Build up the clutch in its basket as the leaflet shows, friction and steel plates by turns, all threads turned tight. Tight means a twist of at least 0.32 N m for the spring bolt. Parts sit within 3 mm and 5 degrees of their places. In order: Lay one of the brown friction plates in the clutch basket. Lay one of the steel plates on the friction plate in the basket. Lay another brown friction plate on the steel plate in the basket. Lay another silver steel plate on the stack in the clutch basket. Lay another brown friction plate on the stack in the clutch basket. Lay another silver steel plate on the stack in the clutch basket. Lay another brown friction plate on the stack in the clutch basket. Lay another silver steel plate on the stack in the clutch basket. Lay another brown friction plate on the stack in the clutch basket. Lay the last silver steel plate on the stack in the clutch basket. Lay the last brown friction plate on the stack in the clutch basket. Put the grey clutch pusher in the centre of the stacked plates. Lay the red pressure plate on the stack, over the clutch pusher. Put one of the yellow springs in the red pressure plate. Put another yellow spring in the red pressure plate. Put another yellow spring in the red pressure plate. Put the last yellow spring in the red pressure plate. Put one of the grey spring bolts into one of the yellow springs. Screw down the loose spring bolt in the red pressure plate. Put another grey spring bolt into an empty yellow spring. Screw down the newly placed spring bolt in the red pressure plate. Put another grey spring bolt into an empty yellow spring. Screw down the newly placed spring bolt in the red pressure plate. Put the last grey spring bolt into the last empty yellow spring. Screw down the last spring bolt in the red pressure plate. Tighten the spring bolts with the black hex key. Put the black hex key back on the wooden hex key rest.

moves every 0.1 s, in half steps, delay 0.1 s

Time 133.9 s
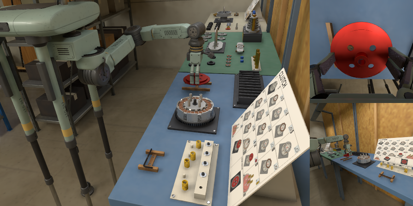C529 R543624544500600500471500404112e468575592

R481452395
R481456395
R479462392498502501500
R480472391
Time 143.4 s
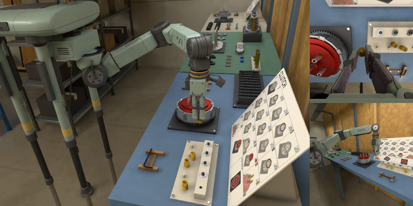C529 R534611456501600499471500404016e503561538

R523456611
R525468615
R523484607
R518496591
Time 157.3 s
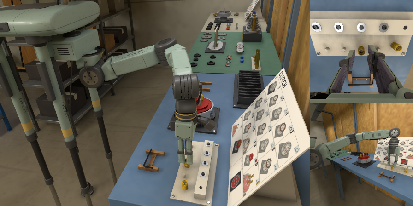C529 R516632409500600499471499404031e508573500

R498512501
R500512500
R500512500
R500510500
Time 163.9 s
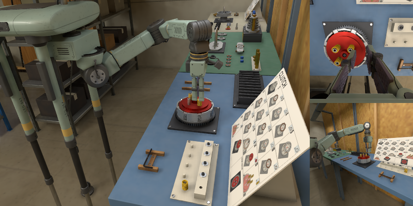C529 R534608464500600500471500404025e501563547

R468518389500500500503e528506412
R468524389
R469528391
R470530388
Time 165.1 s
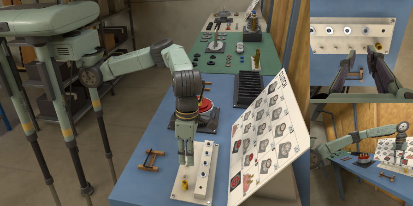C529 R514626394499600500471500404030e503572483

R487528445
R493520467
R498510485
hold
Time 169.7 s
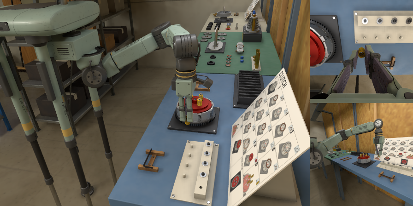C529 R521610444501600499470499405017e505562533

R519480621
R520486618
R519496607e471516586
R516502595
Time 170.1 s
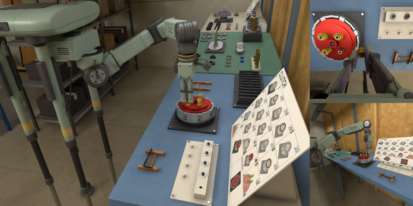C529 R525606469500600499470499405017e498563554

R511506567
R507504544
R504502519
hold
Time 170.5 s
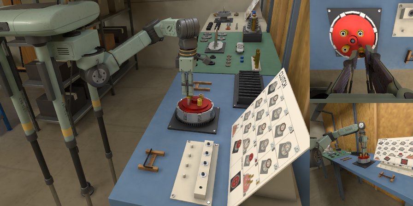C529 R526607479500600500470500405017e495565562

hold
hold
R498502501
R498506501
R497516499
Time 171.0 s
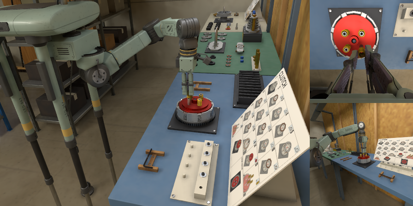C529 R526608479500600500470500405017e495565562

R499526498
R500532500
R500532500
R500524500
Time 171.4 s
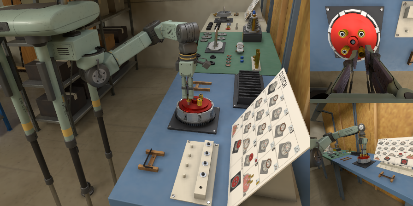C529 R526613479500600500470500405017e495568563

R500514500
hold
hold
hold
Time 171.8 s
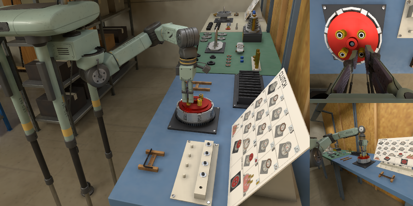C529 R526616479500600500470500404017e495568563

R500500500500500500510
R500500500500500500508
hold
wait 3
R500498500
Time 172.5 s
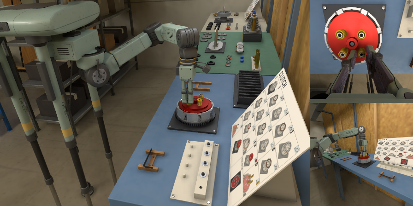C529 R526616479500600500470500404025e495568563

R500490500
R501480497
R502470492
R505468476
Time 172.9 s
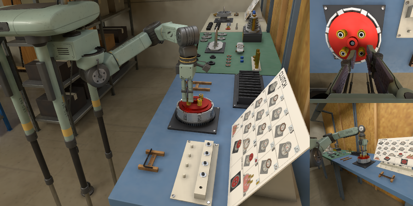C529 R526613479500600500470500405025e495567562

R511470455
R516484433500500500497
R520504412
R521524402500500500497
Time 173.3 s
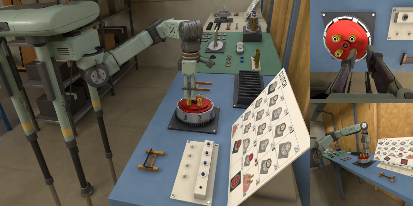C529 R529608468500600500470500405022e501564549

R523540401
R523550401
R521556402
R520554407499498498496
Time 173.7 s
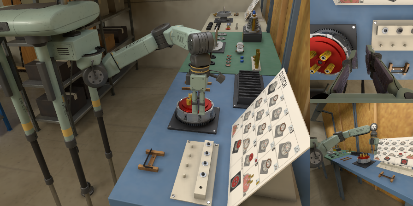C529 R534617447499600500470500405020e508568530

R519550417
R515542438498500497500
R510530457
R506516475499500498500
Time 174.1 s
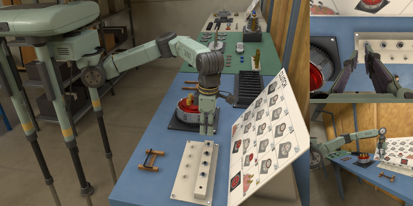C529 R537626431500600500471500404016e510572516

hold
hold
hold
R500500500
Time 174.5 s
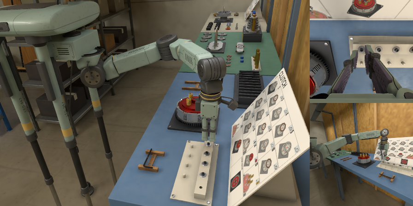C529 R538627429500600500471500404016e510573515

R500506500
R500514500
R499522503
R499528503
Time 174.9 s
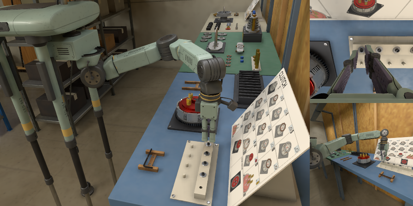C529 R538629429500600500471500404017e510574515

R501528502
R501520502
R500510500
hold
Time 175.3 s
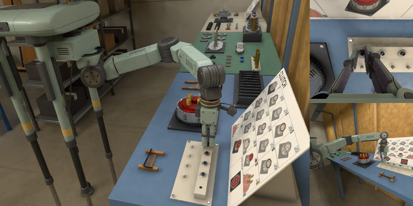C529 R538634430500600500471500404016e511576516

hold
R500500500500500500483
hold
hold
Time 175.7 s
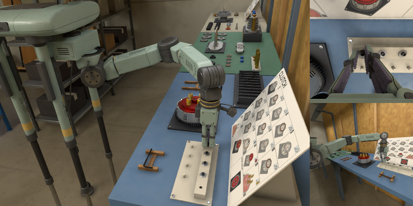C529 R538634430500600500471500404012e511576516

hold
hold
hold
hold
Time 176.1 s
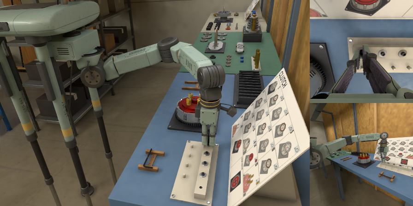C529 R538634430500600500471500404005e511576516

hold
R500496500
R499488498
R499476498
R500468500e497492499
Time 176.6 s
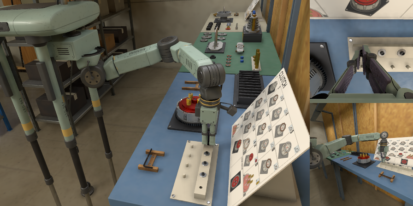C529 R538632429500600500471500404005e511575515

R501460506500496500500
R503456512500488500500
R503454529500470500500
R501456546500450500500
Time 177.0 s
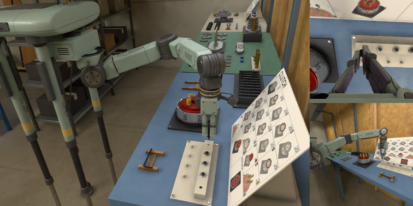C529 R538623432500600500481500402005e509571518

R502458566500430500500
R502458582501412502500
R504460590501404502500
R503462593501402502500e479484579
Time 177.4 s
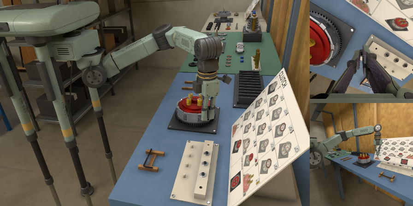C529 R538614448501600500539499408005e505562532

R504462595501400502500e477492580
R504468595501400502500e470482575
R503478593501400502500e471492573
R503486596500400500500e468498576
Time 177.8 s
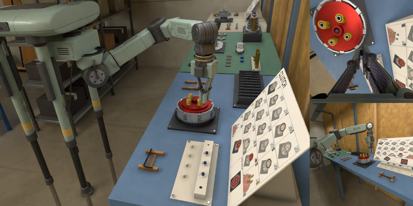C529 R539607468501600500591499458005e499560549

R505498588501412502500e467496566
R505504576501424502500
R502506552501446502500
R502504536500464500500
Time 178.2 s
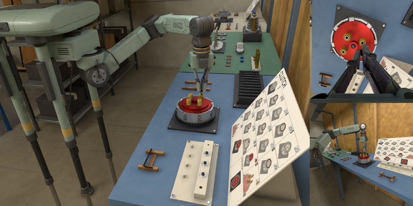C529 R539607484500600500599500512005e492558561

R501502518500484500500
hold
hold
hold
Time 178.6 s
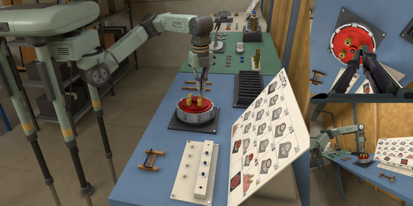C529 R539608486500600500598500519004e491558562

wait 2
R499502498
R499506498
R500510500
R500512500
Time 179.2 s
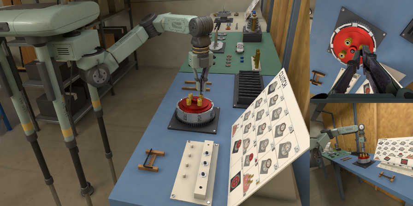C529 R539609486500600500598500519004e491558562

R500512500
R500510500
R500512500
hold
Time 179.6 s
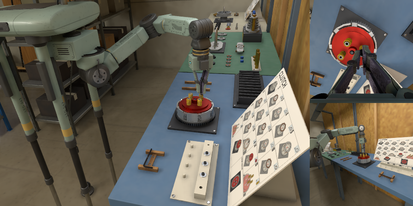C529 R539611486500600500598500519005e491559563

R500504500
hold
hold
R500500500500548500500
R501500502500598500500
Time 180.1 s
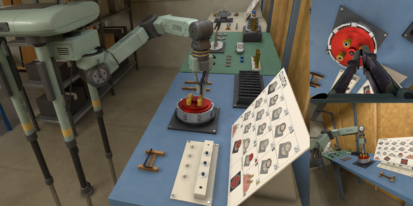C529 R539612486500600500599500517004e492560563

R501500502500620500500
R501500502500622500500e519542501
R501500502500622500500
R501500502500620500500
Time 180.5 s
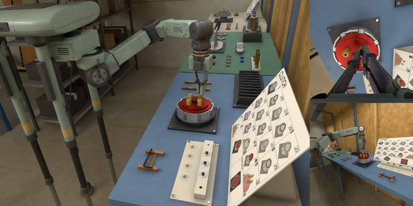C529 R540612487500600500576500435004e495569563

R501500502500620500500e508518498
R503500501500620500500e502502499
R502500499500622500500
R502500499499620498500e497492499
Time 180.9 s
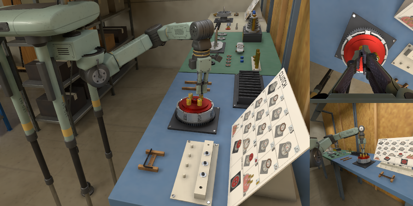C529 R540612487500600500499500400004e497571563

R502500499500622500500
R502500499500622500500e499496498
R502500499500622500500e500498500
R502500499500622500500
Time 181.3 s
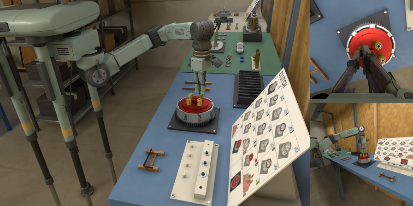C529 R540612487500600500422500438004e496570563

R501500497500620500500e499496498
R501500497500620500500
R499500498500620500500e500500500
R499500498500622500500e498496501
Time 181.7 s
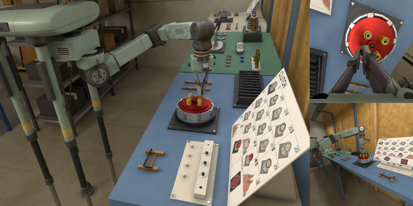C529 R540612486500600500402500521004e497571562

R499500498500620500500
R499500498500622500500e498496501
R499500498500620500500e498496501
R497500499500624500500e500500500
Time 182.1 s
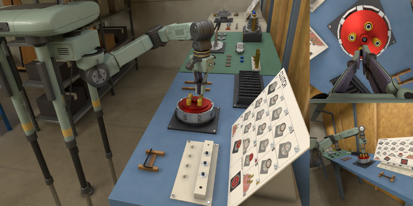C529 R540612486500600500453500588004e497570563

R497500499500622500500e498498501
R498500501500620500500
R498500501500622500500
R498500501500606500510
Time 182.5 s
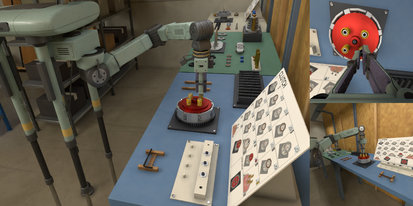C529 R540612486500600500549500587004e497573563

R500498500500524500509
R500498500500436500500e493476500
R502500499500388500500
R502498499500378500500
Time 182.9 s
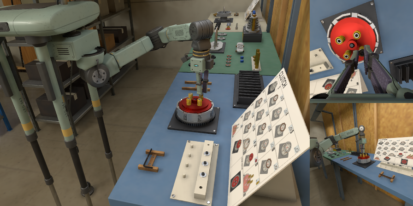C529 R540612486500600500537500593015e496570563

R503498501498380501500
R503500501498378501500
R503500501500376500500
R500500500500378500500
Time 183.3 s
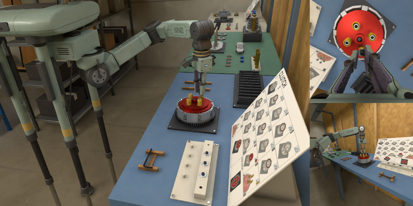C529 R540612486500600500452500588015e494564562

R501500502500382500500e494488501
R501500502500380500500e498500504
R501500502500378500500e501506502
R499500503500378500500e498500504
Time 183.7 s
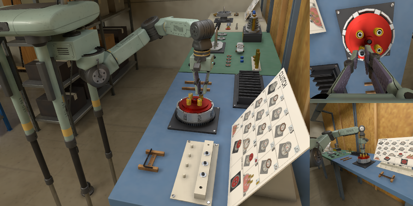C529 R540612486500600500402500518015e493562562

R499500503500380500500e500504504
R499500503500378500500
R498500501500380500500e499502503
R498500501500378500500e498500501
